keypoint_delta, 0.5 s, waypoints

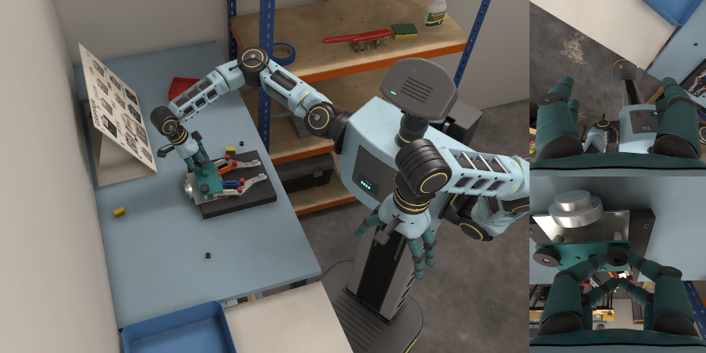R -172 1278 1149, 41 91 12, -28 0 96, 22, tips 19 -19 130, 19 19 131, -19 6 127, -19 -5 127. L 259 843 555, 0 100 0, -74 0 67, 112, tips 19 66 131, 19 -66 131, -19 -66 131, -19 66 131. Base. Camera 1375, 2 76 65, 100 -2 0

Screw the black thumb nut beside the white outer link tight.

R510500537441500420503500376t500510497i500484494m500497498r500503498 L501500500500500500499500500 B500500500
